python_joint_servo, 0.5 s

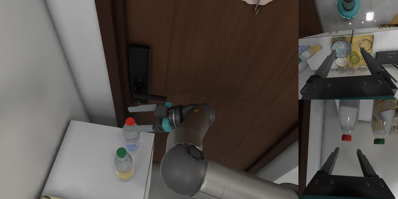R joints 111 -1 120 119 145 93 49, 457 -416 264, 93 0 -37, -1 100 -1, 58. L joints 102 11 -83 85 101 -100 75, 399 -40 299, 0 0 -100, 0 100 0, 80. Torso joints 395. Camera 347 -46 949, 8 -55 -83, -99 -17 2
right.servo_j([1.932, -0.010, 2.099, 2.078, 2.523, 1.631, 0.858])
right.gripper.move(0.058)
left.servo_j([1.778, 0.194, -1.452, 1.475, 1.761, -1.745, 1.312])
left.gripper.move(0.080)
torso.move(0.395)

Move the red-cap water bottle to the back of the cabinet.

right.servo_j([1.860, 0.029, 2.161, 1.980, 2.584, 1.587, 0.841])
